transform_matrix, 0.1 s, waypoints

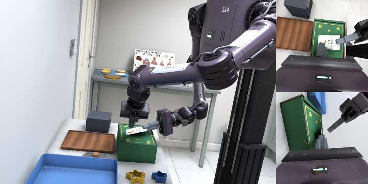R 322 -121 107, 97 8 -24, 25 -7 97, 0. L 394 -112 130, -16 -55 -82, -96 26 0, 0. Base. Camera 816 956 547, -37 -90 -23, -93 35 12
right matrix: -0.065 0.250 0.966 0.322 0.994 -0.069 0.084 -0.121 0.088 0.966 -0.244 0.107; gripper: 0.000
left matrix: -0.214 -0.964 -0.155 0.394 -0.790 0.264 -0.553 -0.112 0.575 0.004 -0.818 0.130; gripper: 0.000
base: 0.000 0.000 0.000

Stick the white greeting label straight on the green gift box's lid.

right matrix: -0.073 0.251 0.965 0.320 0.994 -0.066 0.092 -0.122 0.087 0.966 -0.245 0.100
left matrix: -0.222 -0.962 -0.157 0.390 -0.788 0.272 -0.552 -0.132 0.574 0.001 -0.819 0.116
base: -0.001 0.000 0.000
